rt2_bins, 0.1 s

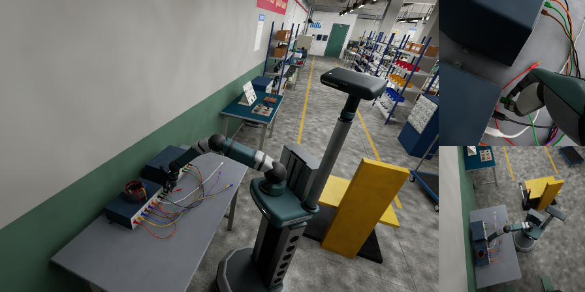R 582 -393 54, 61 23 -75, -61 -47 -64, 0, tips 12 37 123, 16 57 125, 7 45 63. Base. Camera 698 741 1108, -33 -79 -51, -94 34 8

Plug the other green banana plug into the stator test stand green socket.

0 128 128 128 128 128 128 255 125 116 134 126 140 134 128 128 128 128 128 128
